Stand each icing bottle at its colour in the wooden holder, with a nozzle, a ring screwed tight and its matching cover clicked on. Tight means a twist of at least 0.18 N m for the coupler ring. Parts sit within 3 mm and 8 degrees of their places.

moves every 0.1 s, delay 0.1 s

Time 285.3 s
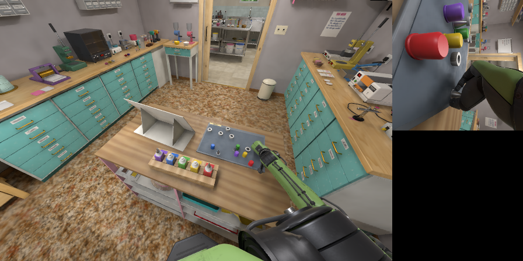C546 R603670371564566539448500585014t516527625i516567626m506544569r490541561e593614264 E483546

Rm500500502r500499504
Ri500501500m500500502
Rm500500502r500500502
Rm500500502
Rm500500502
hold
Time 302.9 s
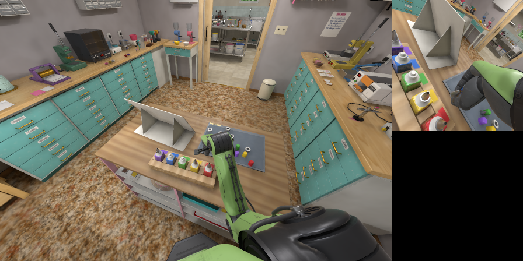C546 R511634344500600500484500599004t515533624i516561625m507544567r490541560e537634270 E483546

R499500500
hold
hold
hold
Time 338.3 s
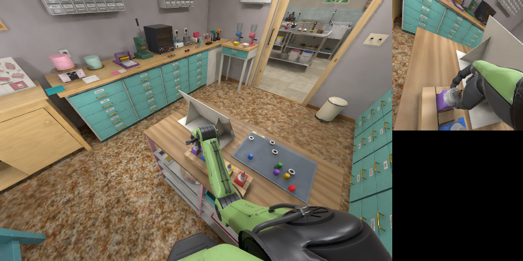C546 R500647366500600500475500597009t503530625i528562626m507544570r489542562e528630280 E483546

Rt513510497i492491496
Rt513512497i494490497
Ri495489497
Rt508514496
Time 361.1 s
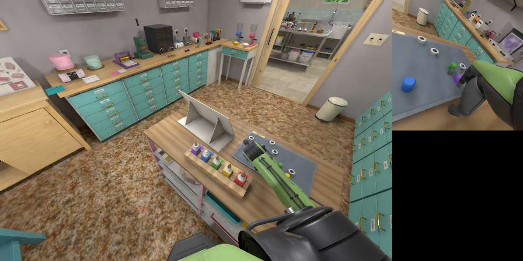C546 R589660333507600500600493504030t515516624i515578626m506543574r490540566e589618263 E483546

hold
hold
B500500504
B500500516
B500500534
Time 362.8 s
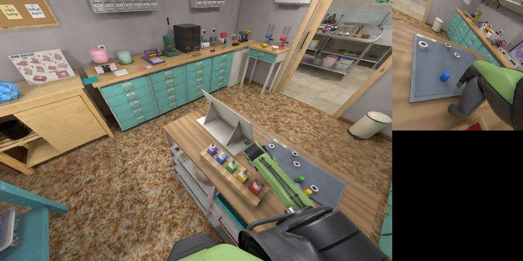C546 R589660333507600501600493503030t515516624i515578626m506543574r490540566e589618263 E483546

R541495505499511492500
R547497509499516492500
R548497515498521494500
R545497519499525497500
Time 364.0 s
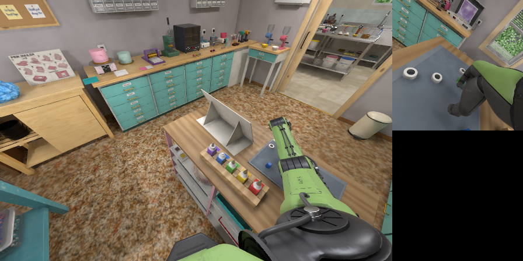C546 R626657346507600493561491421030t515516624i515578626m506543574r490540566e582599301 E483546

R496500500504520504500
R496500502504512504500
R499500508503496503500
R503500513501481501500
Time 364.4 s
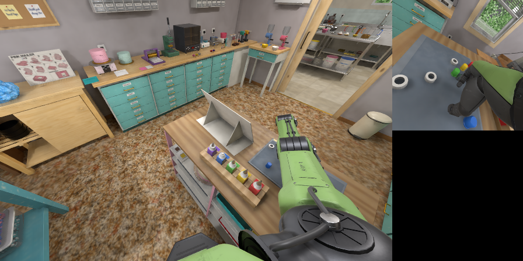C546 R625657347501600499536498407030t515516624i515578626m506543574r490540566e579587312 E483546

R505501515500473500500
R504502514500472500500
R502501514500472500500
R501501515500472500500
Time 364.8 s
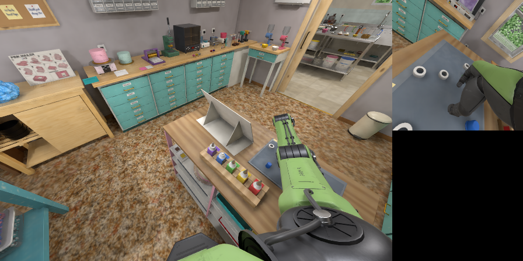C546 R627658353500600500565500424030t515516624i515578626m506543574r490540566e580595306 E483546

R501501516500472500500
R501502517501473500500
R500502519501473500500
R499502521500473500500
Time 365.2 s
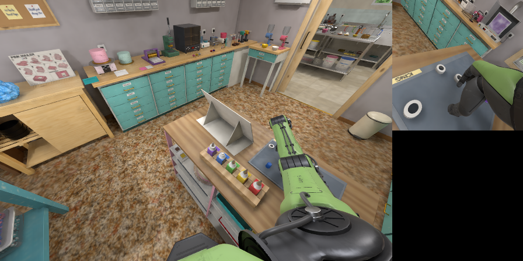C546 R627658360500600500590500456030t515516624i515578626m506543574r490540566e582600300 E483546

R497502523500473500500
R496503523500475500500
R495503523501478500500
R495503522501480500500
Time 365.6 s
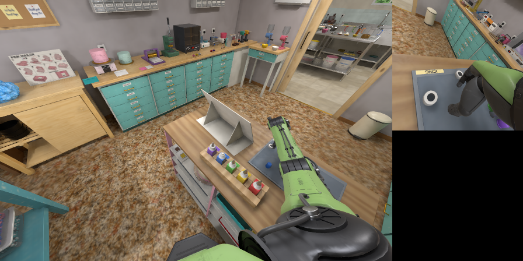C546 R627659368500600499600500494030t515516624i515578626m506543574r490540566e583602298 E483546

R495504521501481500500
R495505519500483500500
R496503512500490500500
hold
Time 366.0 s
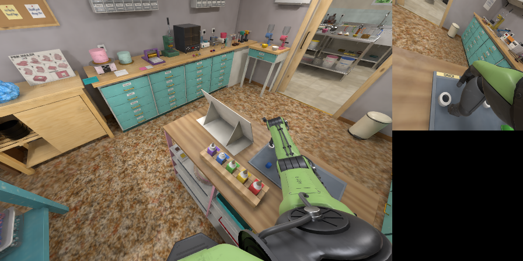C546 R625661377500600499598500521030t515516624i515578626m506543574r490540566e581601301 E483546

hold
hold
R499507501501497500500
R498514503500494500500
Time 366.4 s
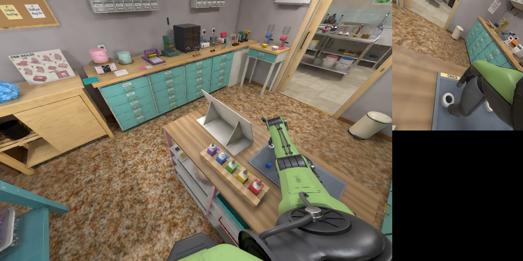C546 R624661378500600500597500524030t515516624i515578626m506543574r490540566e580601301 E483546

R497517502500493500500
R498514501500494500500
R499512499500496500500
R500509500500497500500
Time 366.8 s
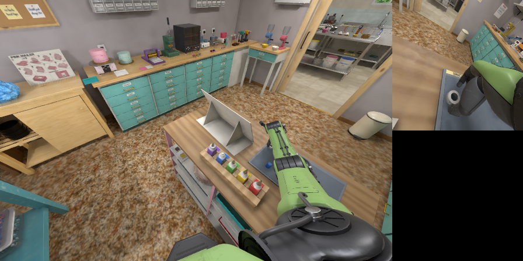C546 R624667379500600500594500533030t515516624i515578626m506543574r490540566e579602301 E483546

R500506500
hold
hold
hold
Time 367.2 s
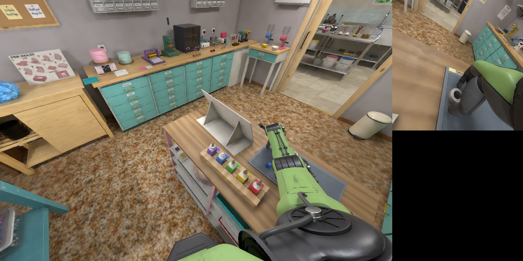C546 R624670379500600500594500535030t515516624i515578626m506543574r490540566e578602302 E483546

hold
Rt500504501i500495500
Rt500505501i500494500
Rt500505500i500494500
Rt500505500i500494500
Rt500505500i500494500
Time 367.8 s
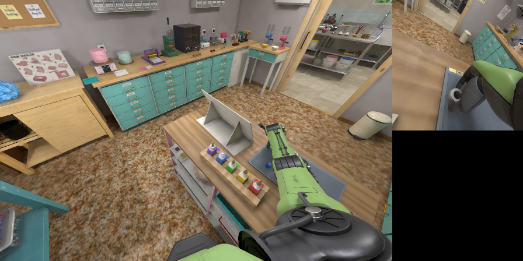C546 R624670379500600500594500535022t515521625i515572626m506543574r490540566e578602301 E483546

Rt500504500i500494500
Rt500505500i500493500
Rt500504499i501495499
Rt500508498i501492498m500500498r500500498
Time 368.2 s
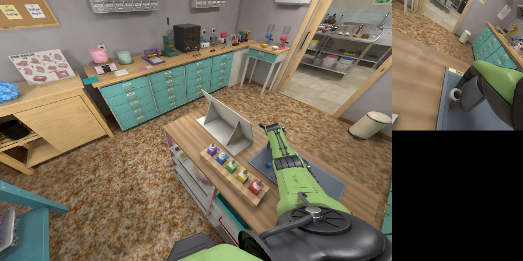C546 R624670379500600500594500535017t515524625i515568626m506543574r490540566e578602301 E483546

Rt501513496i502488496m500500497r500500497
Rt501513497m500500497
Rt501514497i502488497m500500497r500500497
Rt501513497m500500497r500500497
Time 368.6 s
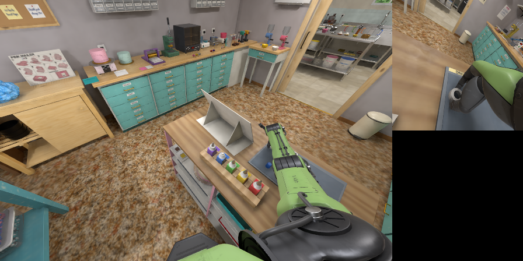C546 R624670379500600500594500535016t515525624i515567625m506543571r490540563e578602301 E483546

Rm500500497
Rm500500497r500500497
R500498500
R500489500500503499500i501487496m500500497r500501497
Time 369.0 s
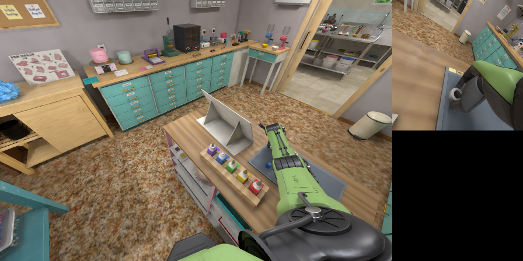C546 R624670379500600500594500535015t515525624i516567626m506543567r490540560e578602301 E483546

R500480500500506499500
R500476500500507500500
R500477500500507500500i501487497m500501498r499501498
R500485500
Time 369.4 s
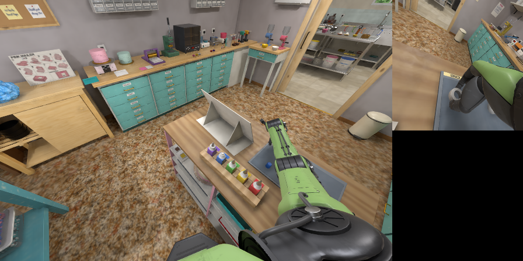C546 R624662379500600500596500528015t515525624i515567625m507543565r490541557e580602301 E483546

R500495500500502500500
hold
hold
B500500499
B500500489
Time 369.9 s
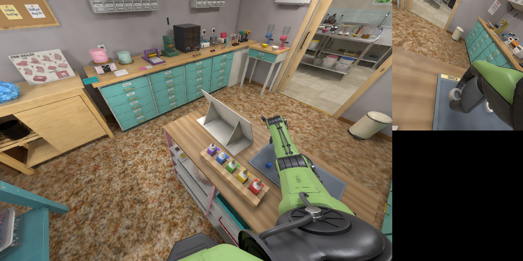C546 R624659379500600500597500525016t515525624i515567626m507544563r489542556e580601301 E483546

B500500472
R501500499 B500500456
R502500498 B500500450
R502500499 B500500455
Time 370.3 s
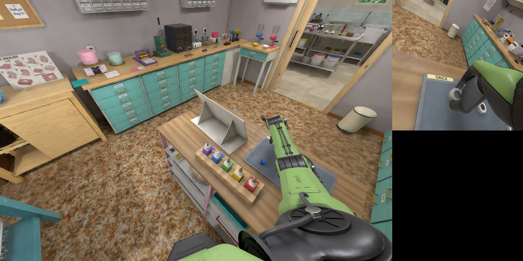C546 R624659379500600500597500525016t515525624i515567626m507544563r489542556e581601300 E483546

B500500471
R497499501
R496499501
hold
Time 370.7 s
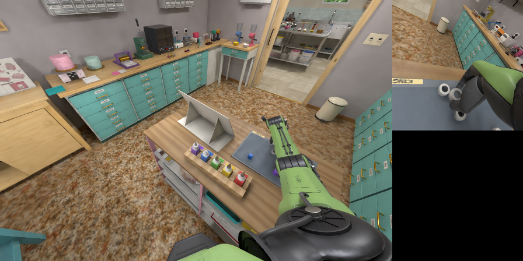C546 R624659379500600500597500525016t515525624i515567626m507544563r489542556e580601301 E483546

hold
hold
R490493491499506500500
R478486482498511499500
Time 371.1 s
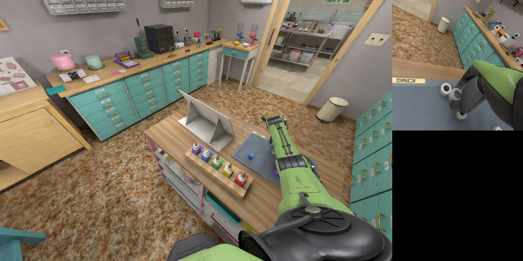C546 R624659379500600500597500525016t515525624i515567626m507544563r489542556e580601301 E483546

R468483475496506498500
R462484471493498496500
R458485470493491496500
R457485472494486496500
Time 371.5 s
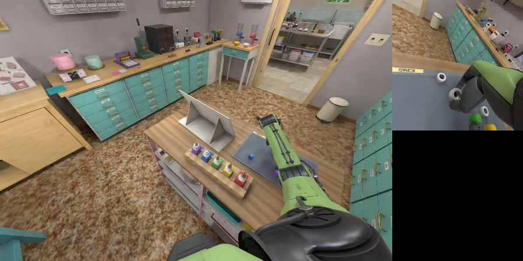C546 R612653370503600495598498518016t515525624i515567626m507544563r489542556e583607293 E483546

R457485475496483497500
R458486476497480497500
R457487478498477497500
R455487479499474498500
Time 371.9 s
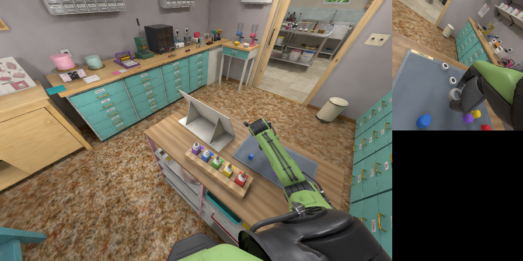C546 R595647359511599491591493541016t515525624i515567626m507544563r489542556e586613281 E483546

R452487480499474499500
R450487481499476501500
R449487483499477502500
R449487484500478503500
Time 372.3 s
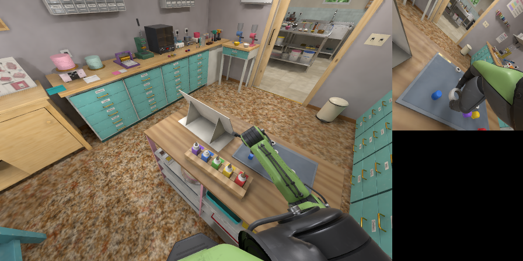C546 R576641350515599496570492571016t515525624i515567626m507544563r489542556e586617273 E483546

R448487486500478504500
R448488488500479505500
R448490490500482507500t500512497m500501499r500501500
R448492492500484508500
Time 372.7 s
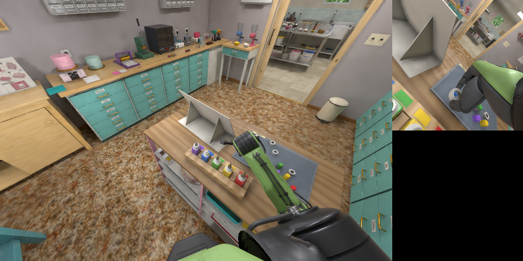C546 R555635345511599500544495589016t515525624i515567626m507544563r489542556e577624270 E483546

R451497495499484507500
R455502497498484506500
R463504498498485503500
R472504499499487501500
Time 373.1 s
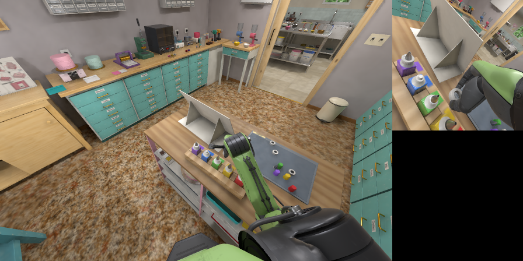C546 R534634343501600501522499597017t515525624i515567626m507545562r489543556e560631270 E483546

R484502499500492501500
hold
R499500500
hold
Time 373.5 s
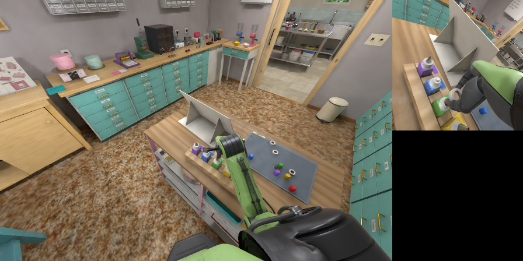C546 R527635342500600500510500600017t515525624i515567626m507545562r489543556e553633269 E483546

R500501500
R501508499
R503515499
R503518499
